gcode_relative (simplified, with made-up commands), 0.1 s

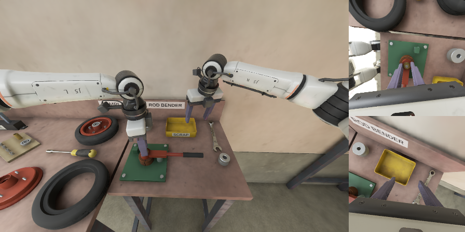R 575 -182 111, 26 3 -97, 11 -99 0, 82. L 454 60 81, 0 0 -100, 100 7 0, 27. Base. Camera 156 -13 453, 79 -12 -60, -15 -99 0

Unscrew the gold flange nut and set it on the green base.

T2 G91 G1 X0.0 Y0.0 Z0.0 A0.0 B0.0 C0.0 S0.0
